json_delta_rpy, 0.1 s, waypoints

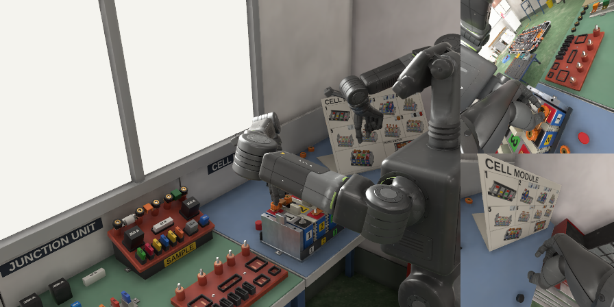R 408 -331 1053, 0 0 -100, 5 -100 0, 21, tips 15 22 124, 15 72 126, 6 44 74, -10 41 66, -22 39 59. L 444 88 990, 0 0 -100, 85 -53 0, 2, tips 15 -35 124, 16 -59 126, 7 -44 74, -10 -40 66, -22 -39 59. Base. Camera -412 1020 1724, 68 -61 -41, -69 -72 -8

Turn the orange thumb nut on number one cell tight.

{"right": {"position": {"x": 0.8, "y": 1.1, "z": 0.0}, "rotation": {"roll": 0.0, "pitch": 0.1, "yaw": -0.1}, "grip": 0.21, "thumb": {"thumb_x": -0.1, "thumb_y": -0.3, "thumb_z": 0.0}, "index": {"index_x": -0.5, "index_y": 0.3, "index_z": 0.1}, "middle": {"middle_x": -0.2, "middle_y": -0.1, "middle_z": 0.4}, "ring": {"ring_x": 0.0, "ring_y": 0.1, "ring_z": 0.0}, "little": {"little_x": 0.2, "little_y": 0.0, "little_z": -0.1}}, "left": {"position": {"x": 0.7, "y": 2.0, "z": 4.4}, "rotation": {"roll": 0.3, "pitch": 0.0, "yaw": 30.0}, "grip": 0.01, "thumb": {"thumb_x": -0.2, "thumb_y": -0.9, "thumb_z": 0.8}, "index": {"index_x": 0.3, "index_y": 0.3, "index_z": -0.4}, "middle": {"middle_x": -0.1, "middle_y": 0.3, "middle_z": -0.9}, "ring": {"ring_x": 0.0, "ring_y": 0.0, "ring_z": 0.1}, "little": {"little_x": 0.5, "little_y": -0.1, "little_z": -0.6}}, "base": {"forward": -0.3, "left": 0.1, "turn_left": 0.0}}
